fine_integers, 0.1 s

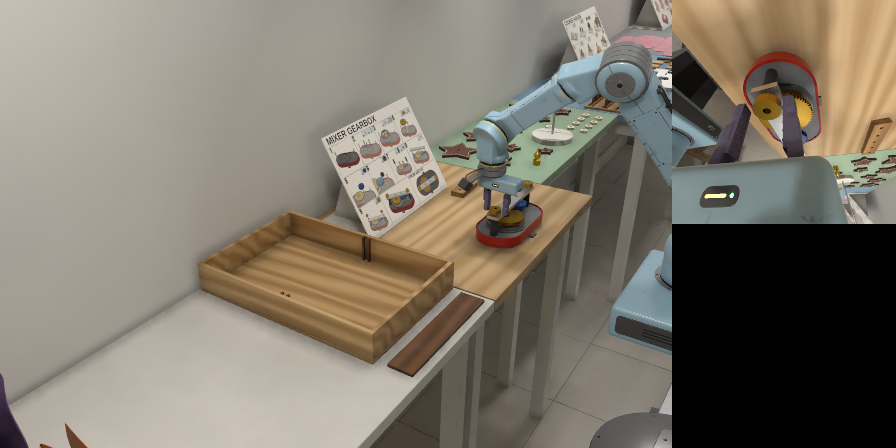R 526 138 957, 0 0 -100, 100 -6 0, 40. Base. Camera -121 1568 1702, 56 -70 -46, -79 -61 -4
52597,13826,95740,22891,21460,-10,3979,0,0,0

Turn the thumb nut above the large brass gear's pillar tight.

52415,14665,95718,17368,26134,-3,3979,1,20,0
